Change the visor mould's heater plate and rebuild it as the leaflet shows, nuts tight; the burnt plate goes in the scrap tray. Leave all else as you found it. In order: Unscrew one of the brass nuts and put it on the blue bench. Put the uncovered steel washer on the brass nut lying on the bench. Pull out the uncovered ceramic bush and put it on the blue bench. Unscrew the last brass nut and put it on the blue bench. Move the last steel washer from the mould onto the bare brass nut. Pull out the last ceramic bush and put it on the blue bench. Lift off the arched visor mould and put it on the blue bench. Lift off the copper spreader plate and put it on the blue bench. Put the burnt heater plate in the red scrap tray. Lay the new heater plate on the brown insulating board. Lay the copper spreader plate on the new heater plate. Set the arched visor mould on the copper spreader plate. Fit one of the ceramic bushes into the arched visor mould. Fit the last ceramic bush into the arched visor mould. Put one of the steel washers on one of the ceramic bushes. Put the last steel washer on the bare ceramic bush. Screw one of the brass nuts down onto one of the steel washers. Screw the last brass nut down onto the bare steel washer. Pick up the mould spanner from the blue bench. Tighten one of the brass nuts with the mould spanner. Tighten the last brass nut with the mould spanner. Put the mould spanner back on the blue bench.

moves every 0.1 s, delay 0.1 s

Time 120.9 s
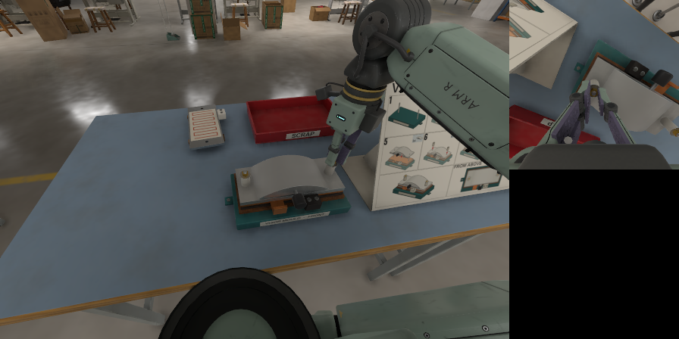C548 R545579331500600500422500437012e580546253 E490548

R500500500501444500500e501502500
R500500500501444500500e500501499
R501500500500443500500e501502500
R501500500500443500500e500501500
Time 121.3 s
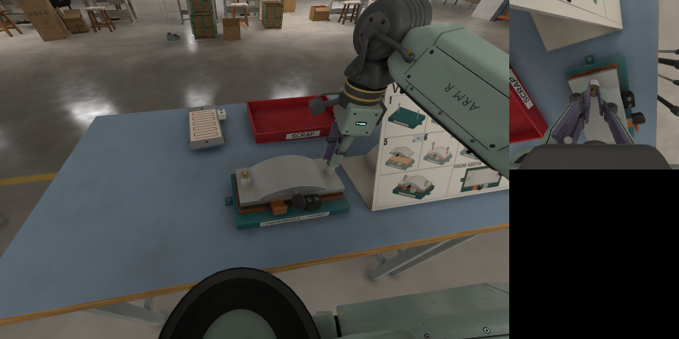C548 R545579331500600500501500400012e580546252 E490548

R501500501500443500500e500500500
R501500501500444500500e501502501
R501500501500442500500e500499500
R501500501501442500500e499497498
